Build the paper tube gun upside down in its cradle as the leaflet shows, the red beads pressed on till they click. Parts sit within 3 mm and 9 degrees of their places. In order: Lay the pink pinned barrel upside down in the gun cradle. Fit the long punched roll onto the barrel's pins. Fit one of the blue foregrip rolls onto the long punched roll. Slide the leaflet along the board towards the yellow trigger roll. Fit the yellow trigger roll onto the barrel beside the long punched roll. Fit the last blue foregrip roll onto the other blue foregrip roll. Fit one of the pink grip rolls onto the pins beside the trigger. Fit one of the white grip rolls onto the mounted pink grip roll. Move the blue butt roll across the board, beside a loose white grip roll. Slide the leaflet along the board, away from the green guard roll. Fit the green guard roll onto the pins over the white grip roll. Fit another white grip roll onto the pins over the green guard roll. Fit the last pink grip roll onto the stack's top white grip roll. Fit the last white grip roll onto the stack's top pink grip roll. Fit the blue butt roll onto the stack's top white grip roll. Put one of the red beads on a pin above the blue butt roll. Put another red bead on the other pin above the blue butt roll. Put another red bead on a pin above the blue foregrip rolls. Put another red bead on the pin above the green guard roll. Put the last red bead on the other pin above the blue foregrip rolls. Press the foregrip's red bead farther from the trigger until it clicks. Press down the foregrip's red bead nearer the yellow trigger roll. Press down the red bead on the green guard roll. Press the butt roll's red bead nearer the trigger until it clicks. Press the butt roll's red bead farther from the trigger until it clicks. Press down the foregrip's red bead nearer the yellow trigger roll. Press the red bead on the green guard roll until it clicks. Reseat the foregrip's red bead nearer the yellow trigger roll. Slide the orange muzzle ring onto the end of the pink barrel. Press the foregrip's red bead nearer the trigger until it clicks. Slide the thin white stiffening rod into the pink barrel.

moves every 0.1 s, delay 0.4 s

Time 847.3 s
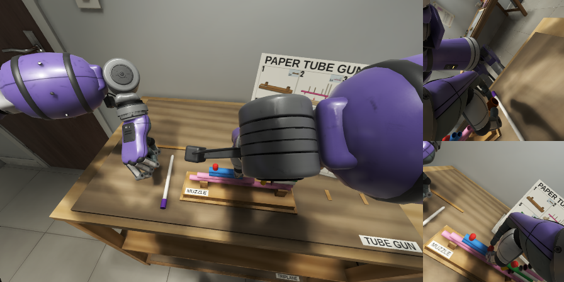C546 R514576304500600500512500599006t515531624i516562625m506543574r490540566e584513263 L463589312538592504511492599007t518469607i518439608m507455563r490457556e392533294 E528546

Rt501506498i501493497m500500497r500501498
Rt501508497i501492496r501500497
Rt501510497i501492497m500500497
R500499500i501493498m500500497r500500497
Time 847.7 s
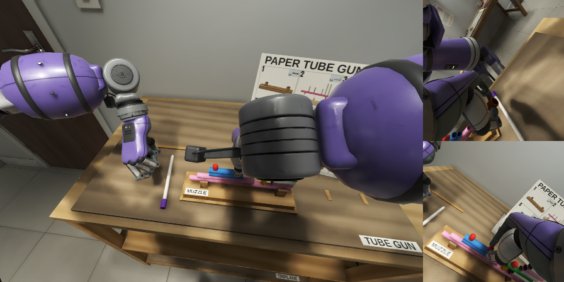C546 R514576304500600500512500599003t515533624i516558626m506543574r490540566e584513263 L463589312538592504511492599007t518469607i518439608m507455563r490457556e392533294 E528546

R500498500m500500497r500500497
R500496500t501508498m500500497r500500497
R500496500
R500495500m500500497r500501497e499495499 Lt499496498
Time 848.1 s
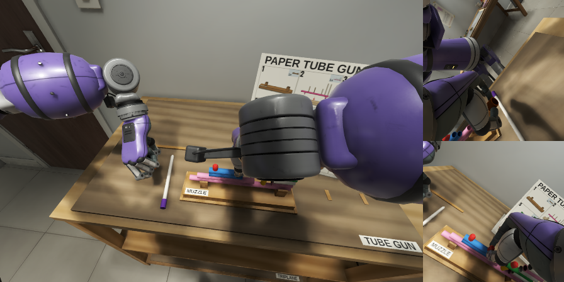C546 R514576304500600500512500599001t515534624i516556625m506544571r490540563e584513263 L463589312538592504511492599007t518469607i518439608m507455563r490457556e392533294 E528546

R500495500e498493499
R500495500m500500497r500501498
R500496500
Rm500501497r500501499
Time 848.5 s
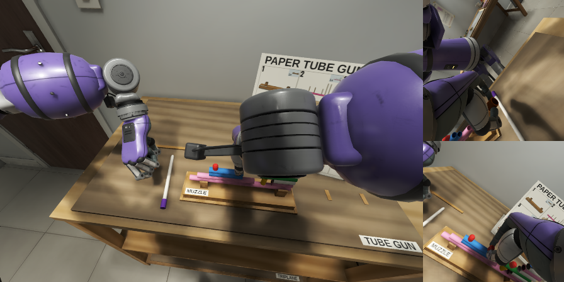C546 R514575304500600500512500599001t515534624i516557625m506544568r490540559e584513263 L463589312538592504511492599007t518469607i518439608m507455563r490457556e392533294 E528546

hold
hold
R500501500501500502500r500501499
R501501501502500504500
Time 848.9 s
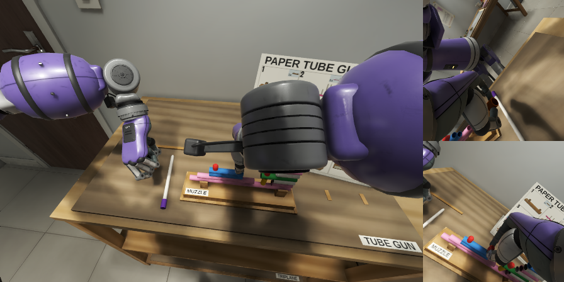C546 R514573304500600500512500599001t515534624i516557625m506544565r490541557e584511262 L463590312538592504511492599007t517469607i518439608m507455563r490457556e392534294 E528546

R501502501502500505500
R500503500
R500503500
R500503500
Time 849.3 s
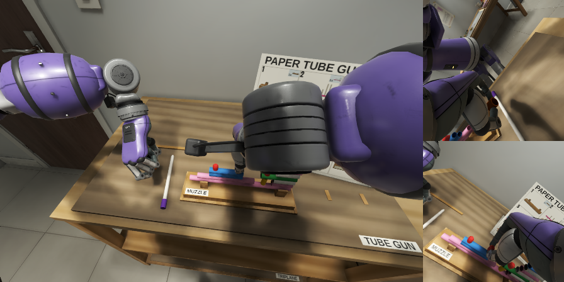C546 R514574304498600501512499599002t515534624i516557625m506545563r490543556e585511262 L463590312538592504511492599007t517469607i518439608m507455563r490457556e392534294 E528546

R500503500
R500503500
R500503500
R500502500
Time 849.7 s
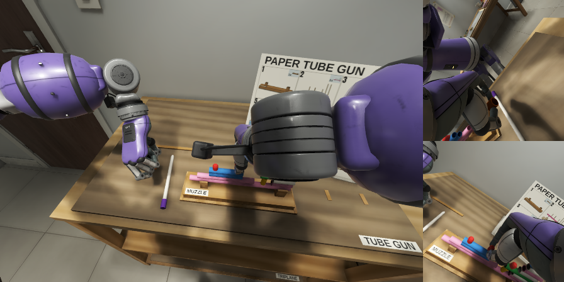C546 R514574304495600502512498599002t515534624i516557625m506545563r490543556e587513261 L463590312538592504511492599007t517469607i518439608m507455563r490457556e392534294 E528546

R500502500
R500502500
R500502500
hold
